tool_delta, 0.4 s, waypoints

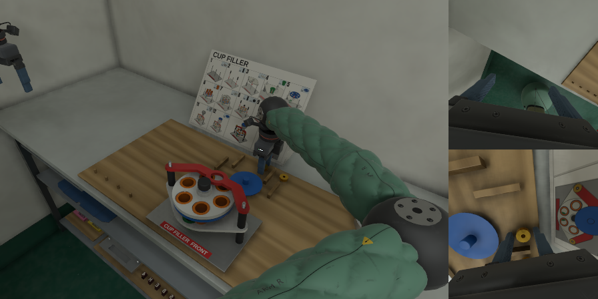R 158 624 704, 0 100 0, 52 0 85, 41. L -624 409 800, 0 100 0, 94 0 -33, 110. Base. Camera 647, 3 62 78, 100 -4 0

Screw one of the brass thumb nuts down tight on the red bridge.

R500500500500500500478 L500500500 B500500500
